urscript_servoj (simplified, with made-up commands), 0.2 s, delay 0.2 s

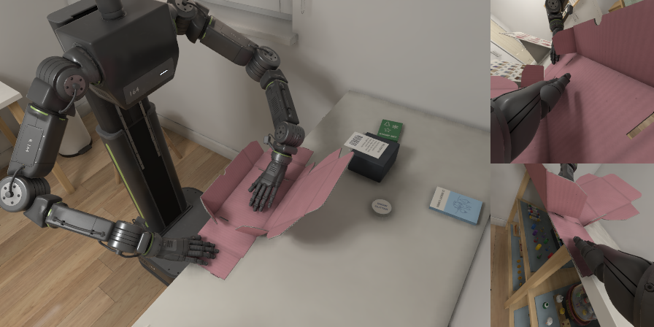R joints -3 51 -21 100 72 -37 -36, 439 -267 775, 11 10 -99, 73 67 15, 27, tips 47 87 63, 23 122 80, 4 132 82, -13 121 80, -33 103 71. L joints 50 28 -74 74 95 -50 -62, 503 42 790, 1 -8 -100, -2 100 -8, 22, tips 46 -87 62, 22 -120 82, 4 -124 91, -15 -121 82, -33 -103 71. Torso joints 755. Base. Camera 954 -532 1665, -48 52 -71, 79 61 -9
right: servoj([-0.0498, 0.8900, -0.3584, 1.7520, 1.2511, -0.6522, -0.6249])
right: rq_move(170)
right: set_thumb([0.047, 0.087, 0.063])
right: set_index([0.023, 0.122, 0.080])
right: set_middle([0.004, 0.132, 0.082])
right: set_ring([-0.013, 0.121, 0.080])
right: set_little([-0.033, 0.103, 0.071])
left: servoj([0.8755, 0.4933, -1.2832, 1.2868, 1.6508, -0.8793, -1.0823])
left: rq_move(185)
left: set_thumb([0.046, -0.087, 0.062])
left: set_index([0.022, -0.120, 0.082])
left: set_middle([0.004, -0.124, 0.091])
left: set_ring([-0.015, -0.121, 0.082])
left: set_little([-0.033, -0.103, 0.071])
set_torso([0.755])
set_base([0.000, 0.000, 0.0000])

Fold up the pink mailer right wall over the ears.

right: servoj([-0.1474, 0.8828, -0.3255, 1.8471, 1.0482, -0.6430, -0.4047])
right: rq_move(221)
right: set_thumb([0.047, 0.087, 0.062])
right: set_index([0.025, 0.115, 0.087])
right: set_middle([0.007, 0.117, 0.097])
right: set_ring([-0.013, 0.117, 0.084])
left: servoj([0.9058, 0.4385, -1.2871, 1.1841, 1.6797, -0.9696, -1.1948])
left: rq_move(237)
left: set_thumb([0.047, -0.087, 0.062])
left: set_index([0.022, -0.121, 0.081])
left: set_middle([0.007, -0.101, 0.105])
set_base([0.000, 0.000, 0.0001])
